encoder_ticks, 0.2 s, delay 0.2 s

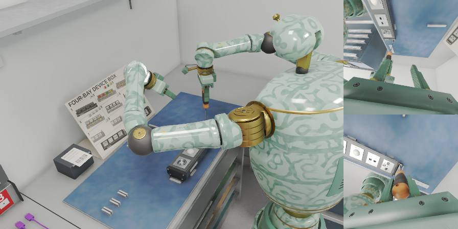R joints 112 -3 -94 73 -113 108 -23, 486 78 213, 1 0 -100, 90 -44 1, 33. L joints 87 63 -58 97 147 -97 -16, 512 255 284, 11 -67 -73, 98 17 0, 55. Torso joints 281. Base. Camera -416 778 904, 72 -41 -56, -54 -84 -8
3318,2009,977,2877,768,3278,1787,33,3035,2770,1387,3154,3721,945,1870,55,281,0,0,2048

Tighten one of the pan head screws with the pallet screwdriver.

3288,2015,1016,2881,711,3319,2369,0,3035,2770,1387,3155,3721,945,1870,55,281,0,0,2048
